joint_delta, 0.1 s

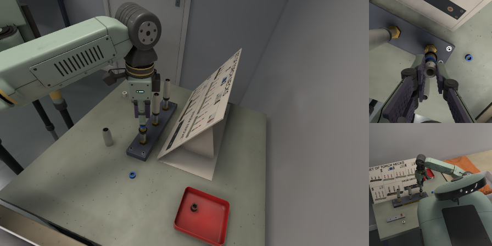R joints 43 106 -70 108 -68 104 -147, 648 103 148, 0 0 -100, 61 -80 0, 16. Torso joints 617. Base. Camera 899 -192 526, -26 65 -71, 86 49 14

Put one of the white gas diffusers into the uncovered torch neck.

R501496496504496496501496 B500500500
